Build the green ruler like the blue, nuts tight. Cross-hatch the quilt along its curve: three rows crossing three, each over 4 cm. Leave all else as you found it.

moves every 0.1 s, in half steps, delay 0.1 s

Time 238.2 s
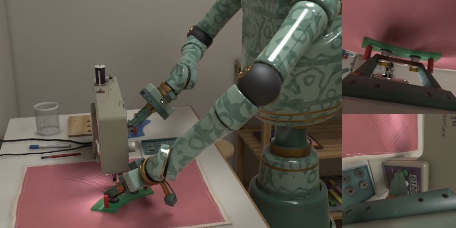C519 R472648660426562473442421479000e528597744 L468663583441557556431499428094e551582538

L488506497
L488506497
R490500498 L486506496
R484500497 L488506497
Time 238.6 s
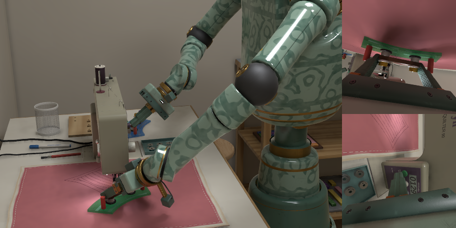C519 R472648660426562473442421479000e528597744 L467663582441557556431499428094e550581539

L491506501
hold
R504502502
R510502502
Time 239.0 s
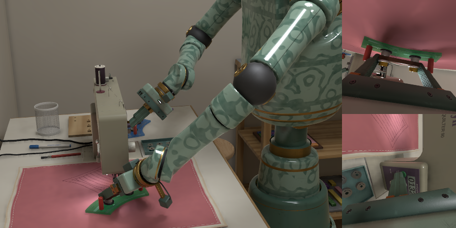C519 R471648660426562473442421479000e528597743 L466663581441557556431499428094e549581540

R508502501
hold
R500500500
hold
hold
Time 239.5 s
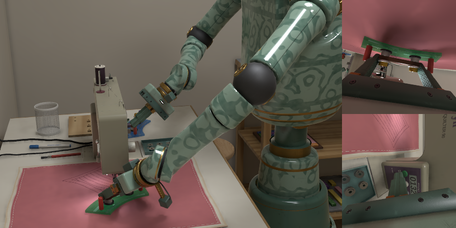C519 R472648660426562473442421479000e528597744 L466663581441557556431499428094e549581540

R520496504 L508506506
R543488507500500500540 L523508508
R565468510500500500540 L537508511
R576452511500500500540e527500524 L545508511
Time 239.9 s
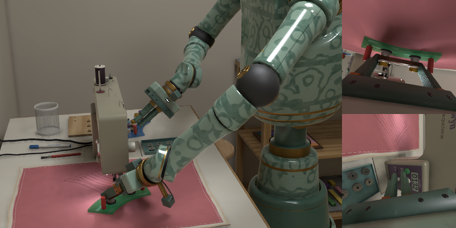C519 R478646661426562473442421479025e531598745 L468663582440557556432499427094e551582538

R566454509500500500521e520498519 L544508510
R545464506 L538508508
R523478503 L526506505
L514504502499502497510
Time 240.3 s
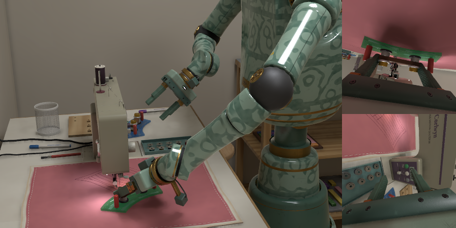C519 R490638663426562473442421479060e535597750 L475663584439557556432499427094e557583534

L504502500499502497508
hold
hold
hold
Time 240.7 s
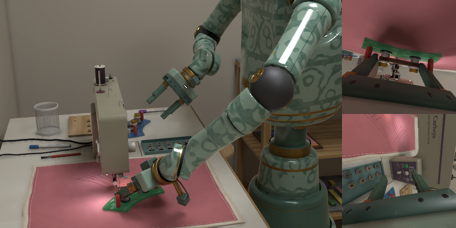C519 R491637663426562473442421479060e536597750 L476663584440558556431500427102e557582533

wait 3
L502498501
L506488496
L511476489
L515468485
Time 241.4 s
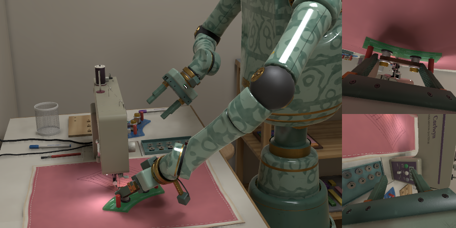C519 R491637663426562473442421479060e536597750 L477662584441558556431500427102e558581532

L519462480
L532450470
L543436460
L543440460500500500500
